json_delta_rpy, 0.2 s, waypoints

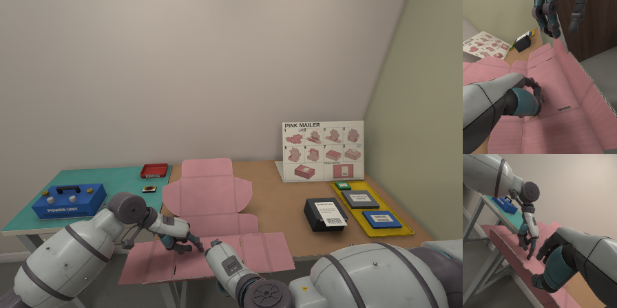R 488 98 118, 33 19 -92, 72 58 38, 37, tips 22 29 153, 30 86 154, 6 86 154. L 590 268 17, -2 3 -100, -47 88 3, 0, tips 45 -96 117, 40 -136 149, 8 -50 80. Base. Head 9 32. Camera 191 15 686, 84 14 -53, 16 -99 0

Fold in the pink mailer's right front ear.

{"right": {"position": {"x": -0.4, "y": -21.3, "z": -1.8}, "rotation": {"roll": -2.4, "pitch": -1.5, "yaw": 9.0}, "thumb": {"thumb_x": 0.3, "thumb_y": 0.3, "thumb_z": -0.3}, "index": {"index_x": 0.0, "index_y": -0.1, "index_z": 0.0}}, "left": {"position": {"x": -0.7, "y": 0.1, "z": -9.5}, "rotation": {"roll": 2.8, "pitch": 1.1, "yaw": 0.0}, "thumb": {"thumb_x": -0.1, "thumb_y": 0.1, "thumb_z": 0.0}, "index": {"index_x": -0.3, "index_y": 3.1, "index_z": 1.2}, "middle": {"middle_x": 0.0, "middle_y": 0.1, "middle_z": 0.0}}, "base": {"forward": 0.1, "left": -0.1, "turn_left": 0.0}}
